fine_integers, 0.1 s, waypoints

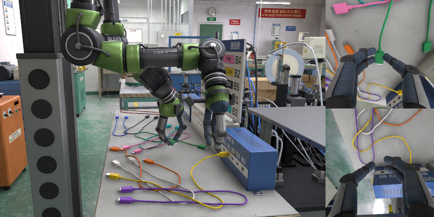R 376 -319 134, 1 0 -100, 0 100 0, 19, tips 0 -19 146, 12 17 147, -12 17 146. L 295 -83 65, 1 1 -100, 94 34 1, 14, tips 0 15 144, 12 -16 146, -12 -16 146. Base. Camera 147 -1000 383, 12 97 -22, 99 -13 0
37588,-31870,13447,-46,31332,10,1903,0,-1879,14560,1152,1747,14651,-1151,1720,14616,29540,-8256,6477,-18004,-25732,-186,1419,0,1539,14377,1151,-1607,14634,-1151,-1574,14613,0,0,0

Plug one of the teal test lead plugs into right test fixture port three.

37624,-31954,13400,-47,31333,16,1892,0,-1882,14565,1151,1706,14645,-1152,1733,14612,26779,-9508,1757,-20152,-24083,15,0,0,-1024,13004,1151,782,13502,-1151,710,13529,30,-43,8
